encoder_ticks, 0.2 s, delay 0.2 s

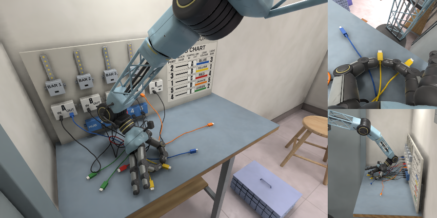R joints -21 99 30 49 143 -91 89, 554 302 11, -59 -51 -63, -73 67 14, 7, tips 0 -22 158, 30 122 159, 0 9 161, -30 123 159. Torso joints 772. Camera 147 392 505, 83 -22 -51, -27 -96 -3
1810,3178,2384,2606,3678,1013,3063,7,0,-22,158,30,122,159,0,9,161,-30,123,159,772

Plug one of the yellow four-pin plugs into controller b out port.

1813,3167,2388,2617,3680,1008,3063,0,0,3,143,30,110,168,0,-26,132,-30,112,167,772
